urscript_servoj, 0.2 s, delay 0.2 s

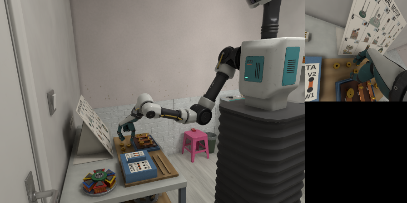R joints 24 6 84 -19 -81 42, 547 -345 81, 0 0 -100, 71 -70 -1, 34, tips 15 22 124, 24 71 126, 6 71 125, -10 40 66, -22 39 60. Torso joints 442. Base. Camera 832 555 493, -43 -88 -23, -90 44 -3
servoj([0.4263, 0.1093, 1.4622, -0.3312, -1.4103, 0.7299])
rq_move(164)
set_thumb([0.015, 0.022, 0.124])
set_index([0.024, 0.071, 0.126])
set_middle([0.006, 0.071, 0.125])
set_ring([-0.010, 0.040, 0.066])
set_little([-0.022, 0.039, 0.060])
set_torso([0.442])
set_base([0.000, 0.000, 0.0000])

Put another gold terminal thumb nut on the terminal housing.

servoj([0.4261, 0.1993, 1.4066, -0.0643, -1.2303, 0.4123])
set_thumb([0.014, 0.022, 0.125])
set_little([-0.021, 0.039, 0.060])
